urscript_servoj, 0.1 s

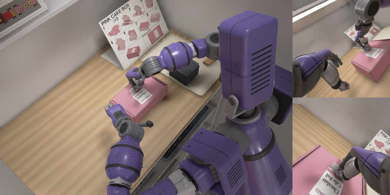R joints 110 20 -93 87 54 -69 68, 592 9 110, -3 0 -100, 99 13 -3, 0, tips 15 36 124, 21 49 125, 5 49 123, -13 48 121. L joints 86 80 -65 137 42 -50 55, 475 215 187, 33 -10 -94, -90 26 -34, 62, tips 15 -8 125, 21 -85 126, 4 -85 125, -13 -86 122. Torso joints 450. Base. Camera -63 572 1178, 43 -42 -80, -72 -70 -2
servoj([1.9183, 0.3507, -1.6267, 1.5257, 0.9469, -1.2122, 1.1809]) # right
rq_move(255) # right
set_thumb([0.015, 0.036, 0.124]) # right
set_index([0.021, 0.049, 0.125]) # right
set_middle([0.005, 0.049, 0.123]) # right
set_ring([-0.013, 0.048, 0.121]) # right
servoj([1.5033, 1.4021, -1.1393, 2.3862, 0.7286, -0.8796, 0.9561]) # left
rq_move(89) # left
set_thumb([0.015, -0.008, 0.125]) # left
set_index([0.021, -0.085, 0.126]) # left
set_middle([0.004, -0.085, 0.125]) # left
set_ring([-0.013, -0.086, 0.122]) # left
set_torso([0.450])
set_base([0.000, 0.000, 0.0000])

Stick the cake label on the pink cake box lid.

servoj([1.8966, 0.3525, -1.6389, 1.5274, 0.9087, -1.1931, 1.1989]) # right
rq_move(254) # right
set_thumb([0.015, 0.036, 0.123]) # right
set_index([0.021, 0.057, 0.127]) # right
set_middle([0.005, 0.051, 0.124]) # right
set_ring([-0.013, 0.051, 0.121]) # right
servoj([1.5049, 1.4001, -1.1385, 2.3839, 0.7312, -0.8806, 0.9540]) # left
rq_move(88) # left
